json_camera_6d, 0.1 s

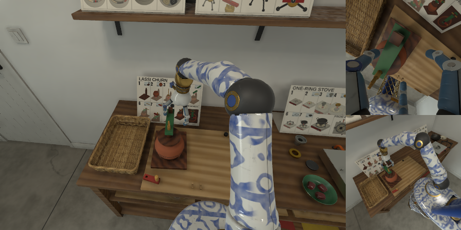R 28 -3 791, -8 69 72, 100 8 3, 108, tips 0 -64 147, 53 31 147, -53 30 147. Base. Camera 826, 0 -70 -71
{"arm": {"position": [0.028, -0.003, 0.791], "rotation": [0.039, -0.717, 0.696, 0.996, 0.085, 0.031], "gripper": 0.108, "thumb": [0.000, -0.064, 0.147], "index": [0.053, 0.031, 0.147], "middle": [-0.053, 0.030, 0.147]}, "base": [0.000, 0.000, 0.000]}

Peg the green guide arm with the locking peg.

{"arm": {"position": [0.064, 0.017, 0.772], "rotation": [0.023, -0.817, 0.576, 0.996, 0.071, 0.061], "gripper": 0.093, "thumb": [0.000, -0.058, 0.147], "index": [0.044, 0.026, 0.147], "middle": [-0.043, 0.024, 0.147]}, "base": [0.000, 0.000, 0.000]}
